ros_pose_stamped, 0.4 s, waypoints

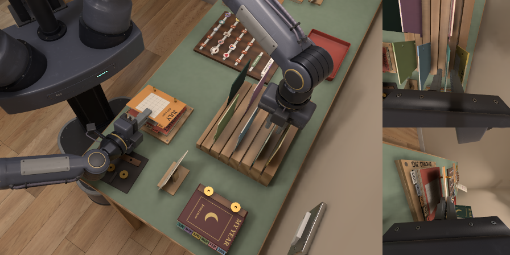R 345 113 870, -40 89 -22, -9 20 98, 2. L 626 335 987, -5 -2 -100, 91 40 -5, 18. Base. Camera 827 -42 1654, -41 26 -87, 56 83 -1
right_pose: {position: {x: 0.3447, y: 0.1134, z: 0.8696}, orientation: {x: 0.163, y: -0.762, z: -0.613, w: 0.129}}
right_gripper: {position: 0.0019}
left_pose: {position: {x: 0.6260, y: 0.3346, z: 0.9869}, orientation: {x: -0.545, y: -0.838, z: 0.021, w: 0.014}}
left_gripper: {position: 0.0180}
base: {forward: 0.0000, left: 0.0000, turn_left: 0.000}

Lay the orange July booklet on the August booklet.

right_pose: {position: {x: 0.3443, y: 0.1147, z: 0.8626}, orientation: {x: 0.166, y: -0.776, z: -0.596, w: 0.125}}
right_gripper: {position: 0.0000}
left_pose: {position: {x: 0.6262, y: 0.3344, z: 0.9853}, orientation: {x: -0.546, y: -0.838, z: 0.020, w: 0.013}}
